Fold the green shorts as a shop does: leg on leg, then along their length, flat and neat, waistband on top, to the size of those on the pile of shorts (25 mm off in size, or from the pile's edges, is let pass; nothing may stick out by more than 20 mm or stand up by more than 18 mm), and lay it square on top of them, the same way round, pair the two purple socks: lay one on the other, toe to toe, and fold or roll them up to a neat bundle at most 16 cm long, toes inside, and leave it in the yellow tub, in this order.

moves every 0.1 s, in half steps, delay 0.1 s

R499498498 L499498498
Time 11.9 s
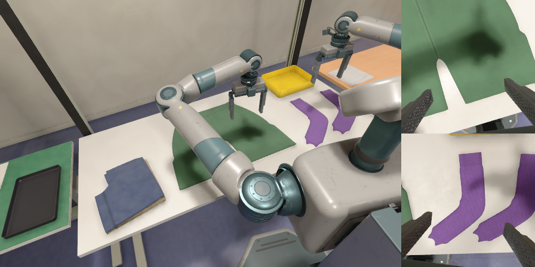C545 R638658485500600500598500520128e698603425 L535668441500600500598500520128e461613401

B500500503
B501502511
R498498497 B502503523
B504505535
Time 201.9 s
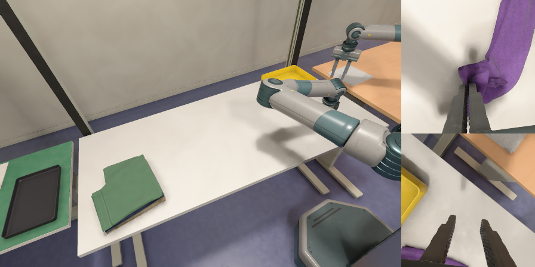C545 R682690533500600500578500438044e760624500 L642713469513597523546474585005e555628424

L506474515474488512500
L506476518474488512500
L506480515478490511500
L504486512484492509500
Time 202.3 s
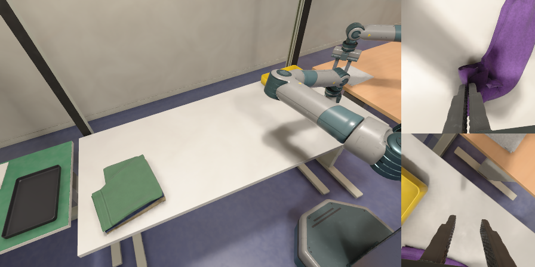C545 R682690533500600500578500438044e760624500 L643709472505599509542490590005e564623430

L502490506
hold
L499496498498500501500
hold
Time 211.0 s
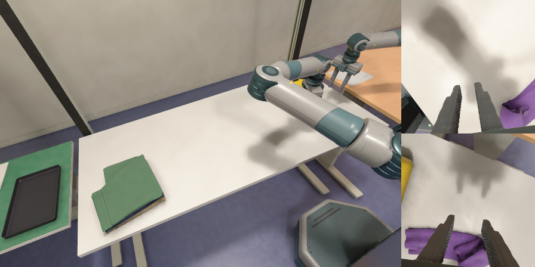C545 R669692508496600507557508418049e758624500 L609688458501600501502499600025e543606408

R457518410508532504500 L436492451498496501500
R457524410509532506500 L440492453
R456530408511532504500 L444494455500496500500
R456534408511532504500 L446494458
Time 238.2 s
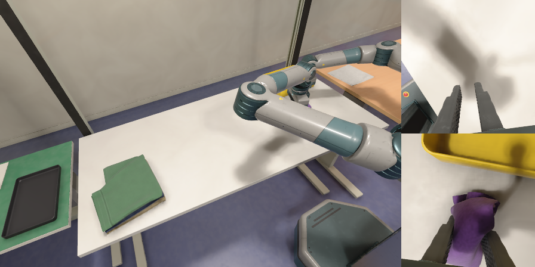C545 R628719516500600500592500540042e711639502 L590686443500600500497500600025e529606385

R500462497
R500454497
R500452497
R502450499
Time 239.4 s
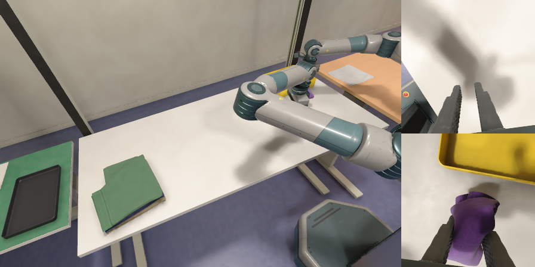C545 R628698518500600500592500540042e712628503 L590686443500600500497500600025e529606385

hold
hold
hold
R502496503
R500494510501500502500
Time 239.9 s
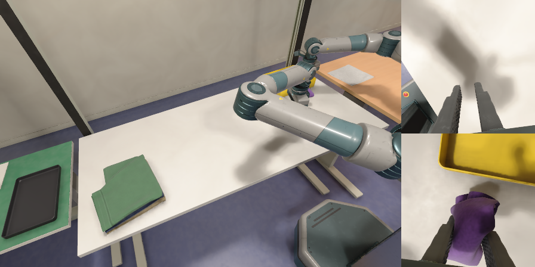C545 R628697518500600500592500540042e711627503 L590686443500600500497500600025e529606385

R498490521
R498486531504500502500
R496484545
R496482555507502502500
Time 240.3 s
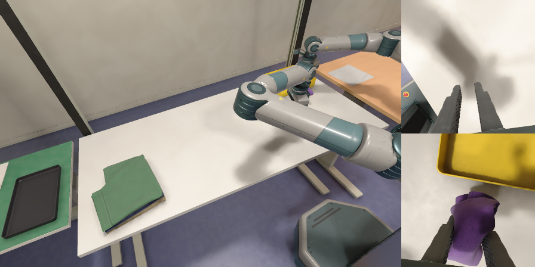C545 R627696522500600501592500540042e711627502 L590686443500600500497500600025e529606385

R495482564507502502500
R494484569508502504500
R495486574508502504500
R496490575508502504500
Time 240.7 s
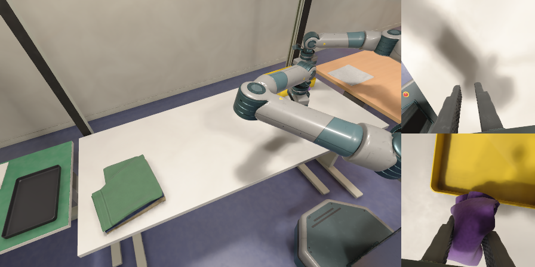C545 R626694534498600504592500539042e708626502 L590686443500600500497500600025e529606385

R496494578510502503500
R496498581511502504500
R497500582511502504500
R498500584511502504500
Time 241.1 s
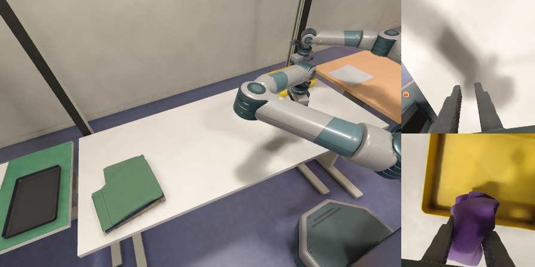C545 R625693547496600509593500538042e704626501 L590686443500600500497500600025e529606385

R497502580511502504500
R498502577512502503500
R497506570512500503500
R496510561511500504500
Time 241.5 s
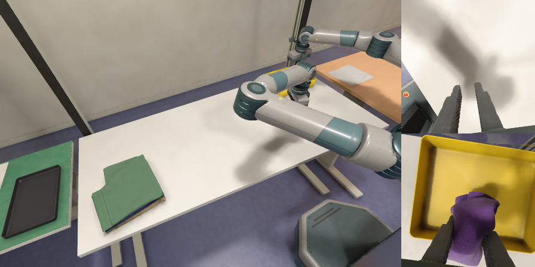C545 R625694558495599513593500537042e699626500 L590686443500600500497500600025e529606385

R497524552508500504500
R497540542
R498558531
R500568520
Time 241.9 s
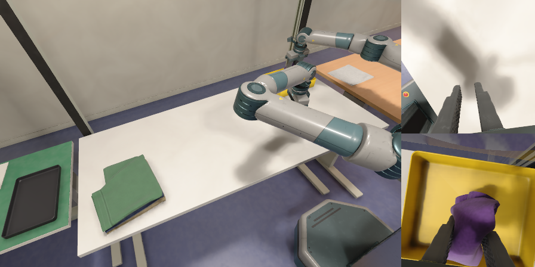C545 R624698567493598517593500537042e693629498 L590686443500600500497500600025e529606385

R502572509
R502568503
R503560500
R503548498
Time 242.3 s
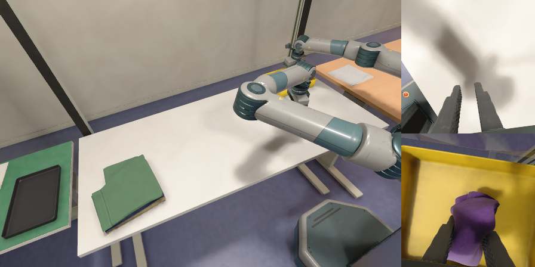C545 R624711569493598517593500537042e687637495 L590686443500600500497500600025e529606385

R503536498
R505524496
R504514495
R504506495
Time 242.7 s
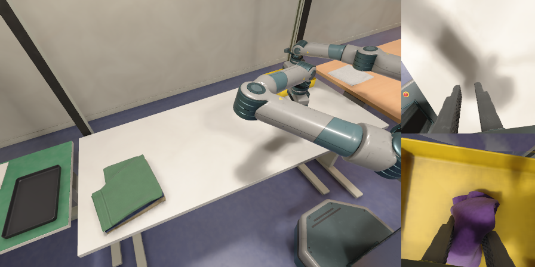C545 R624716569493598517593500537042e686640494 L590686443500600500497500600025e529606385

hold
hold
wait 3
R507496492
hold
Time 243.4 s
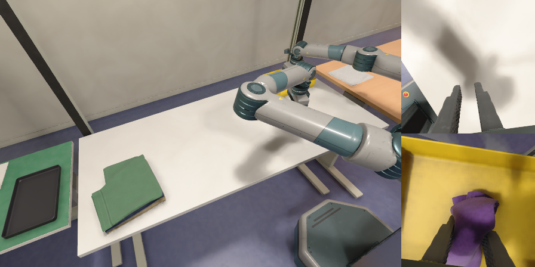C545 R624717569493598518593500537042e686640494 L590686443500600500497500600025e529606385

hold
hold
hold
hold
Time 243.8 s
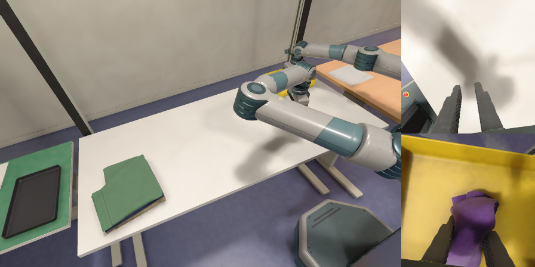C545 R624716569493598518593500537042e688640495 L590686443500600500497500600025e529606385

R502500496
R502502496
hold
hold
hold
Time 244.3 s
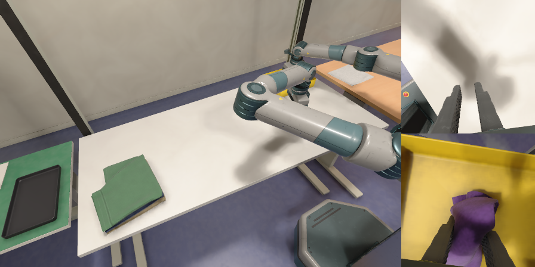C545 R624717569493598517593500537042e687640495 L590686443500600500497500600025e529606385

R505498496500500500540
R505498496500500500540
R504498495500500500540
R504498495500500500540
hold
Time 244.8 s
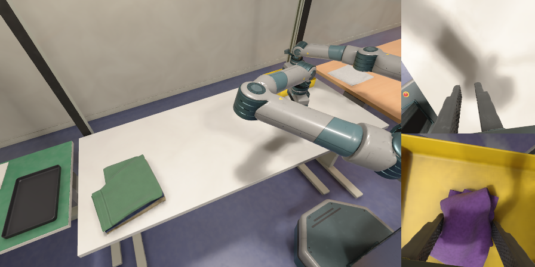C545 R624717569493598517593500537087e687640495 L590686443500600500497500600025e529606385

hold
hold
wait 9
R504488495
R504476495
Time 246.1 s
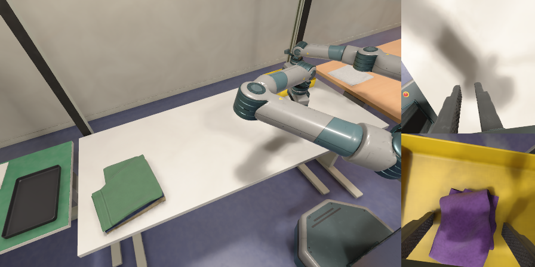C545 R624717569493598517593500537122e687640495 L590686443500600500497500600025e529606385

R505460494
R505448494
R506438491
R506434491
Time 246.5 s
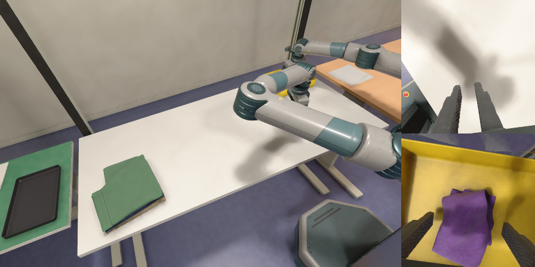C545 R624712568493598518593500537122e689638496 L590686443500600500497500600025e529606385

R506434491
R506434491
R506434491
R507436490
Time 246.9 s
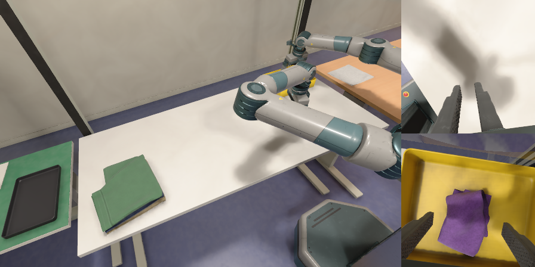C545 R624701567493598518593500537122e692632497 L590686443500600500497500600025e529606385

R507444490
R506456491
hold
hold
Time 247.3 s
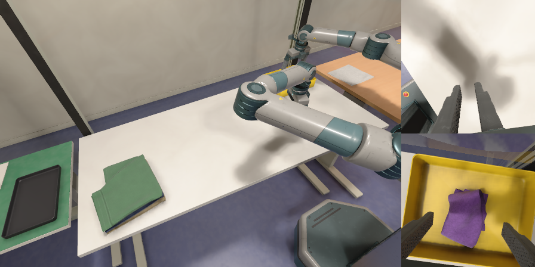C545 R625693566493598518593500537122e694627498 L590686443500600500497500600025e529606385

R502494496
hold
hold
hold
hold
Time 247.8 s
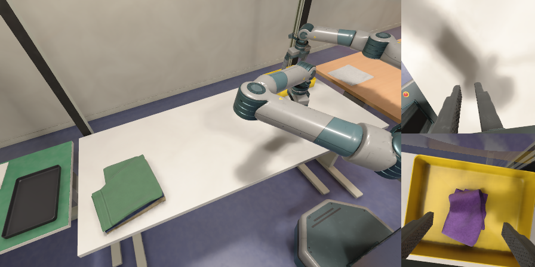C545 R625692566493598517593500537122e694626498 L590686443500600500497500600025e529606385

hold
R502498499
hold
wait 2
R507492490 L502494496500500500540
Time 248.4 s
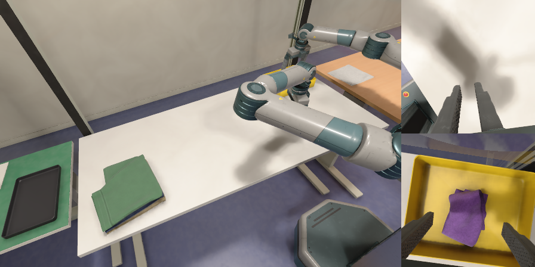C545 R625692566493598517593500537122e694626498 L590686443500600500497500600025e529606385

R514484482 L502490493500500500540
R525468466 L503484490500500500540
R535454454 L503478488500500500540
R546444441 L504474485500500500540
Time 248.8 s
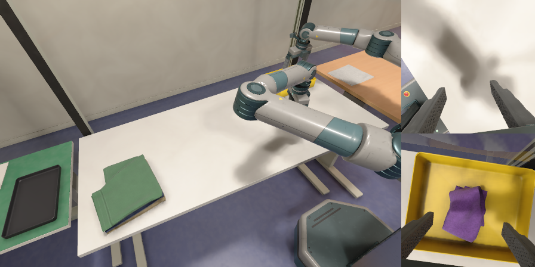C545 R627689562493598518593500537122e702624500 L590685442500600500497500600105e528605384

R553442430500500500500 L504472482500500500517
R558450424e591464514 L503474480
R561458422e590470510 L504476482
R564470419497500500500 L502478483e500486490
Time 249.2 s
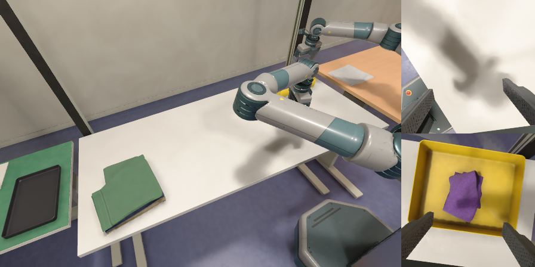C545 R635680552493598519593499537122e718618503 L590681439500600500497500600122e528603382

R564476419494500499500 L504480485
R566480418 L504482485
R568480417 L504484485
R568482414494500499500 L502484486
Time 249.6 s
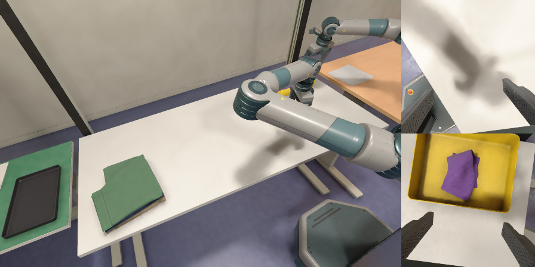C545 R645677539493598517593500537122e732615503 L590678437500600500497500600122e528601380

R570484413493500498500 L502484486
R571488412 L502486486
R572490413495500496500 L503488488
R569492416 L503492488
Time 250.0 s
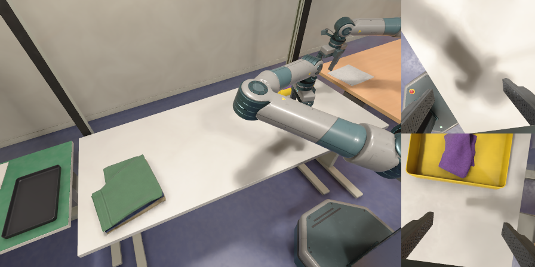C545 R656675525494599515593500537122e744614502 L590676435500600500497500600122e528600379

R564494422496500498500 L503494490
R552496436496500498500 L501496492
R538498454
R522498473
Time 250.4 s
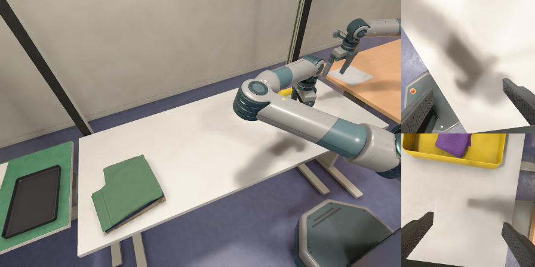C545 R664675515494599514593500537122e752614501 L591675434500600500497500600122e527600378

R512498486 L500498497
hold
hold
hold
hold
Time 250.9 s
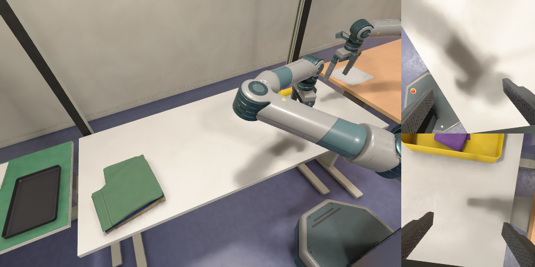C545 R666675513495599513593500537122e754614500 L591675434500600500497500600122e527600378

hold
hold
R500498500
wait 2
R499500498
hold
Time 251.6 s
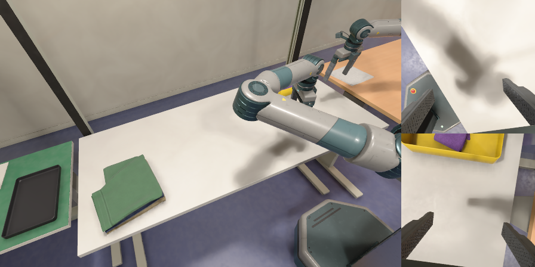C545 R666675513495599513593500537122e754614500 L591675434500600500497500600122e527600378

hold
hold
hold
hold
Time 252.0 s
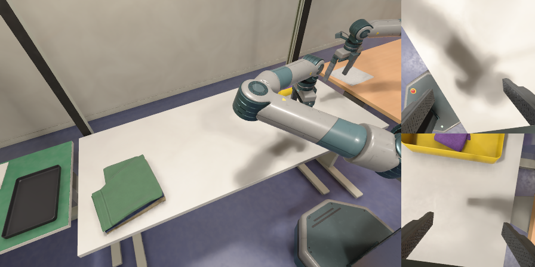C545 R666675513495599513593500537122e754615500 L591675434500600500497500600122e527600378

hold
hold
hold
hold
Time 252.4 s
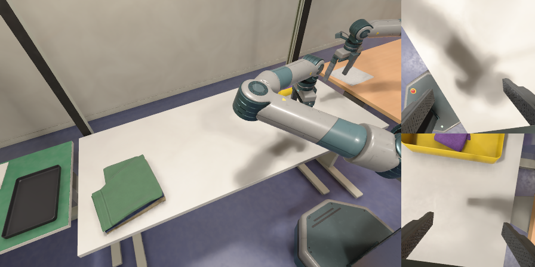C545 R666675513495599513593500537122e754615500 L591675434500600500497500600122e527600378

done
